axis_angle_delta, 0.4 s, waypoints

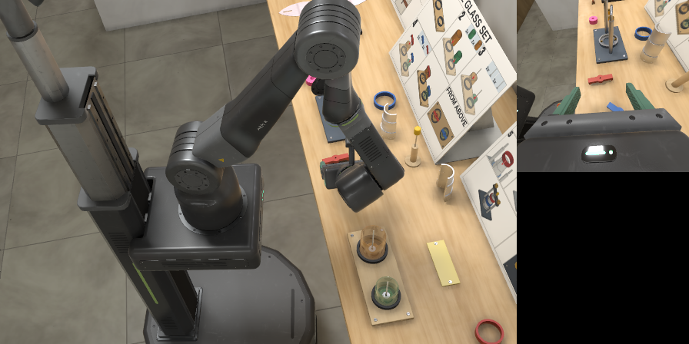R 370 108 73, -10 78 -62, 99 13 0, 85. Camera 332 -775 1226, -11 60 -79, 99 4 -11

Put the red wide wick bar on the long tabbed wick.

position: -0.9 3.6 -0.8; rotation: -0.02 0.02 1.00 6.2; gripper: 8.9
